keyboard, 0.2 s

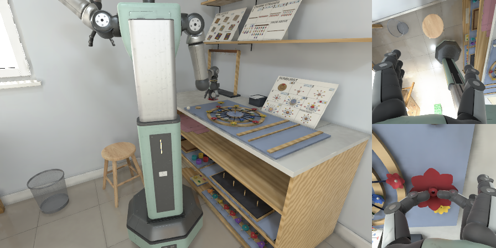R 222 439 1598, 0 100 -1, -49 1 87, 13, tips 0 -17 129, 23 89 139, 0 13 130, -23 85 142. L -578 -8 1446, 0 100 0, 98 0 19, 126, tips 0 76 145, 23 -74 147, 0 -74 147, -23 -74 147. Base. Camera 1308, -1 38 92, 100 2 0

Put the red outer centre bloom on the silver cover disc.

R> d19 r14 s39 x13 thumb 0 2 0 index 0 -3 3
